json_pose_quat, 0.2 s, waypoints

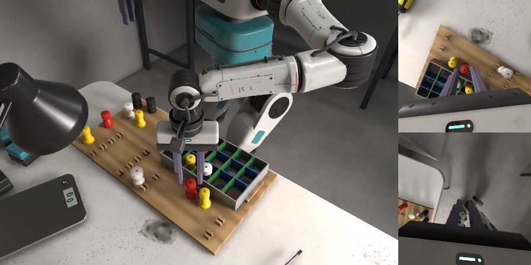R 318 -269 210, 0 0 -100, -84 -54 0, 24. L 432 412 85, 0 1 -100, 85 -52 -1, 37. Base. Camera 637 828 669, -36 -64 -68, -87 49 -1
{"right": {"position": [0.318, -0.269, 0.210], "rotation": [0.000, 0.878, -0.479, -0.002], "gripper": 0.024}, "left": {"position": [0.432, 0.412, 0.085], "rotation": [0.004, -0.872, -0.490, -0.001], "gripper": 0.037}, "base": [0.000, 0.000, 0.000]}

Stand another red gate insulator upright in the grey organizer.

{"left": {"position": [0.432, 0.412, 0.079], "rotation": [0.004, -0.874, -0.486, -0.001]}}
